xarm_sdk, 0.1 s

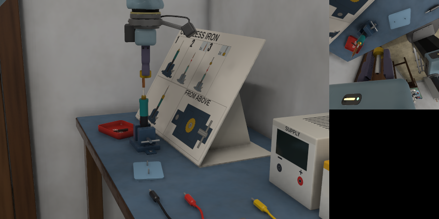R 494 383 203, -1 0 -100, -26 -97 0, 23. Camera 258 -509 359, 29 92 -26, 95 -30 0
arm.set_servo_cartesian([494.0, 382.8, 203.0, 179.8, 0.6, -15.1])
arm.set_gripper_position(267)

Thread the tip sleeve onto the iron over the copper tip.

arm.set_servo_cartesian([505.5, 419.1, 242.0, 179.8, 0.6, 2.4])
arm.set_gripper_position(3)
